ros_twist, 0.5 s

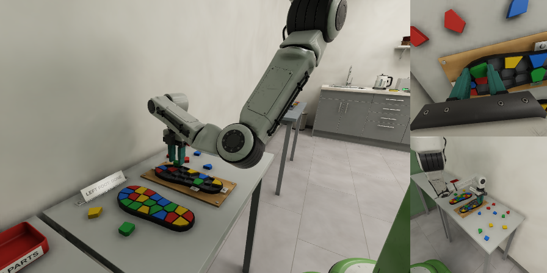R 733 4 53, 0 0 -100, -98 19 0, 35. Base. Camera 361 640 414, 35 -88 -33, -92 -38 3

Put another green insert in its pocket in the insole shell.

twist: {linear: {x: -0.002, y: -0.001, z: -0.017}, angular: {x: 0.00, y: 0.00, z: 0.01}}
gripper: {position: 0.026}
cmd_vel: {linear: {x: 0.000, y: 0.000}, angular: {z: 0.000}}
